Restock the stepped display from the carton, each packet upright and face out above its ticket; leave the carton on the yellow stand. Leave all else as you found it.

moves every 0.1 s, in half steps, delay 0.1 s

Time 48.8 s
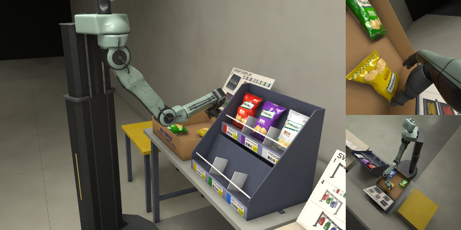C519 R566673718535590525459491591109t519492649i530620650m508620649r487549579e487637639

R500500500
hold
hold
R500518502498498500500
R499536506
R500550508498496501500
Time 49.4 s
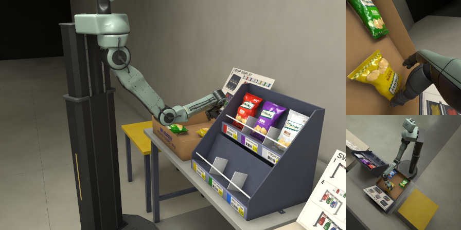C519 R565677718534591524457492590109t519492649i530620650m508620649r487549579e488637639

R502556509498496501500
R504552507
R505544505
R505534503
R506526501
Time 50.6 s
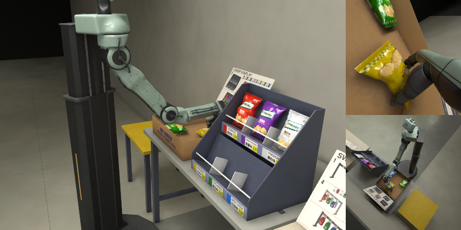C519 R567693721533591524455493589107t519493649i530620650m508619649r487549579e490634641

Rt500511500i500490499m500490500
Rt500505500i500495500m500494500
Rt500505500i500495500m500495500
Rm500498500
Rt500508500i500495500m500497500r500500498
Rt500512501i500493501m500495500r500500496
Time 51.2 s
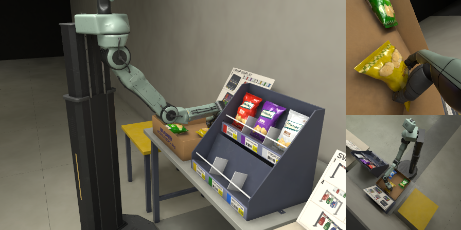C519 R567693721533591524455493589085t519504649i530608650m508608649r487549579e490634641

Rt500512501i500493501m500494500
R500496500t500507500r500500496
R500482500t500502500r500500497
R499464498r500500497
R496440493500500498500m500498500r500501498
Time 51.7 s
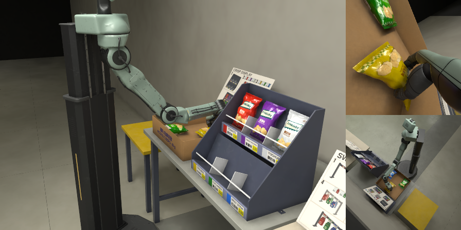C519 R567690721533591524455493589071t520513649i530602650m508603650r487549574e490634641

R490422483503500497500t500500499
R482422466504498493500m500499500r500500501
R473432452504498491500t500500499r500500503
R469438445506500491500m500499500
R466442438506500491500r500500503
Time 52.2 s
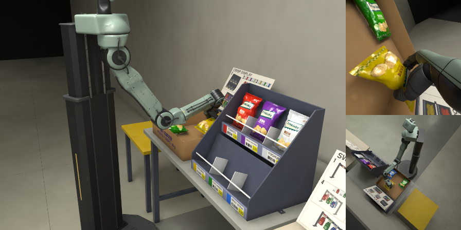C519 R562671712539588527454493589073t520510648i530602650m508603650r487549574e484640636

R469452443506498491500
R478466457504498493500r500499502
R486482474503500497500
R494494490
Rr500500501
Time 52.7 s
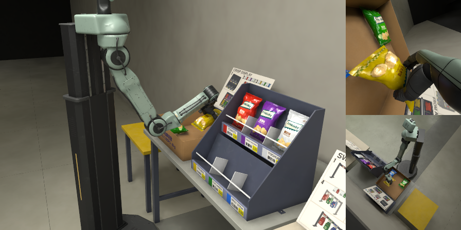C519 R556661701545583532454492588073t520510648i530602650m508603650r487548577e476646628

hold
hold
hold
R492492483500500498500
R480482464503498497500
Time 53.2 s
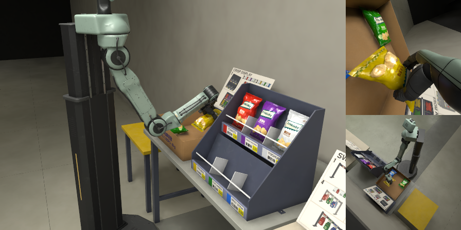C519 R556661701545584532453492588073t520510648i530602650m508603650r487549578e476646628

R467470444508498494500
R459462426510498492500
R452458414511498490500
R449456407511498488500
R448456402511498488500
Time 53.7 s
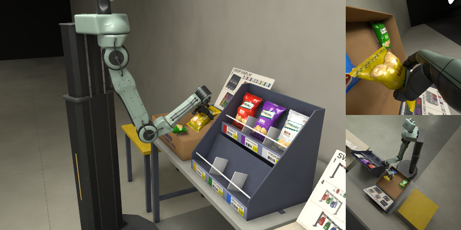C519 R546651682551577539451488586073t520510648i530602650m508603650r487549578e466651619

R448456402511500490500
R451458401509500490500
R456460398509500488500
R463466400510502486500
R469472401508504485500
